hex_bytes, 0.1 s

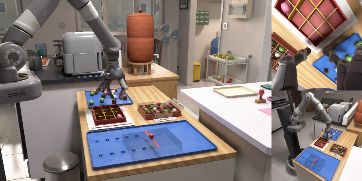R -117 442 1384, 5 100 -4, -84 7 53, 38, tips 0 -32 176, 30 125 157, 0 30 178, -30 125 157. Base. Camera 535, 0 29 96, 100 1 0

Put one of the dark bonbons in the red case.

7338BC80D7D78027E0BFB800800800800800800800800800800800800800800800
